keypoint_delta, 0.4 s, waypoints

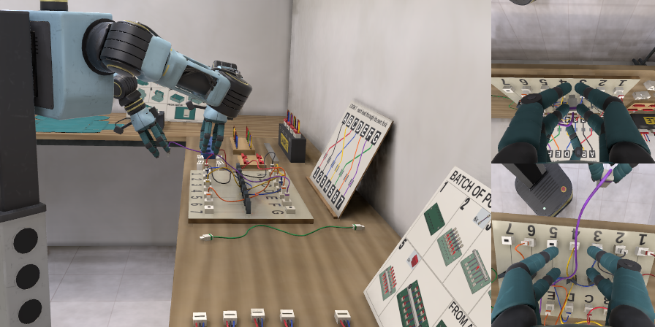R -96 359 1662, -17 98 -5, -17 2 99, 40, tips 18 -28 131, 19 28 131, -19 28 131, -19 -28 131. L -242 375 1684, 50 87 4, -9 0 100, 3, tips 18 10 131, 19 -10 131, -19 -13 132, -19 13 132. Base. Camera 509, 1 24 97, 100 -3 0

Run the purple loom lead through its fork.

R497512502502502503500500503i500500500m500500500r500500500 L500500500500500503501500494t500500500i500500500m500537475r500463476 B500500500
